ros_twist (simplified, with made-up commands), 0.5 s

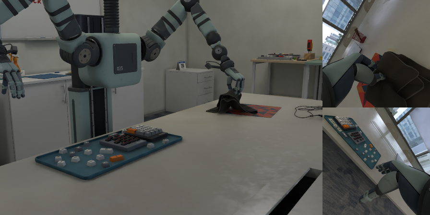R 182 -546 168, 0 0 -100, 100 0 0, 81, tips 13 -10 103, 18 89 104, 3 90 105, -11 90 102. L 495 301 80, 1 0 -100, -99 15 0, 5, tips 14 -24 105, 18 -42 106, 3 -41 107, -11 -39 103. Base. Camera 1171 -1070 334, -61 77 -20, 78 62 -1

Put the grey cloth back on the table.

right_twist: {linear: {x: 0.000, y: -0.001, z: 0.000}, angular: {x: 0.00, y: 0.00, z: 0.00}}
right_gripper: {position: 0.081}
right_thumb: {thumb_x: 0.000, thumb_y: 0.000, thumb_z: 0.000}
right_index: {index_x: 0.000, index_y: 0.000, index_z: 0.000}
right_middle: {middle_x: 0.000, middle_y: 0.000, middle_z: 0.000}
right_ring: {ring_x: 0.000, ring_y: 0.000, ring_z: 0.000}
left_twist: {linear: {x: 0.060, y: -0.223, z: -0.001}, angular: {x: -0.01, y: -0.01, z: 0.00}}
left_gripper: {position: 0.000}
left_thumb: {thumb_x: 0.000, thumb_y: 0.000, thumb_z: 0.000}
left_index: {index_x: 0.000, index_y: 0.000, index_z: 0.000}
left_middle: {middle_x: 0.000, middle_y: 0.000, middle_z: 0.000}
left_ring: {ring_x: 0.000, ring_y: 0.000, ring_z: 0.000}
cmd_vel: {linear: {x: 0.000, y: 0.000}, angular: {z: 0.000}}
